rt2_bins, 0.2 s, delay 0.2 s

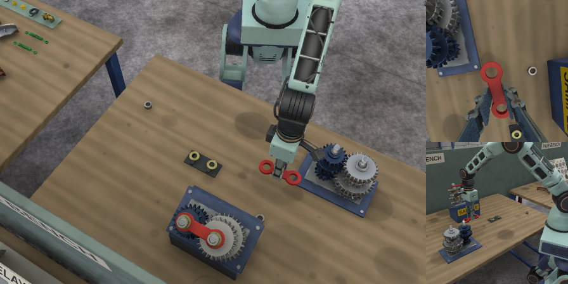R 567 13 125, 1 1 -100, 93 -38 0, 25. Base. Camera 1111 -132 1131, -52 -3 -85, -6 100 0

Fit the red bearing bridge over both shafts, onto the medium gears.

0 123 157 153 128 129 121 228 128 128 128
